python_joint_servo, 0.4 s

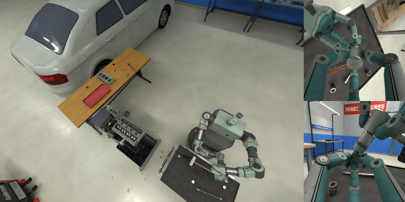R joints 69 -8 -112 99 3 -120 -100, 505 195 982, 91 33 25, 41 -80 -43, 3, tips 0 -16 145, 4 4 146, -5 4 146. L joints 124 12 -122 89 152 -118 13, 507 160 1048, 0 48 -88, 1 88 48, 23, tips 0 23 145, 18 -11 145, -12 -9 145. Torso joints 321. Base. Camera 783 -302 2515, -36 -35 -87, -58 81 -9
right.servo_j([1.198, -0.139, -1.957, 1.724, 0.053, -2.101, -1.737])
right.gripper.move(0.003)
right.move_thumb(0.000, -0.016, 0.145)
right.move_index(0.004, 0.004, 0.146)
right.move_middle(-0.005, 0.004, 0.146)
left.servo_j([2.160, 0.209, -2.128, 1.556, 2.647, -2.065, 0.220])
left.gripper.move(0.023)
left.move_thumb(0.000, 0.023, 0.145)
left.move_index(0.018, -0.011, 0.145)
left.move_middle(-0.012, -0.009, 0.145)
torso.move(0.321)
base.move(0.000, 0.000, 0.000)

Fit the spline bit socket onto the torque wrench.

right.servo_j([1.211, -0.123, -1.940, 1.764, 0.064, -2.112, -1.754])
right.gripper.move(0.041)
right.move_thumb(0.000, 0.015, 0.124)
right.move_index(-0.031, -0.017, 0.107)
right.move_middle(0.030, -0.017, 0.107)
left.servo_j([2.162, 0.209, -2.128, 1.555, 2.649, -2.066, 0.222])
left.gripper.move(0.020)
left.move_thumb(0.000, -0.008, 0.127)
left.move_index(-0.019, 0.012, 0.112)
left.move_middle(0.019, 0.014, 0.116)
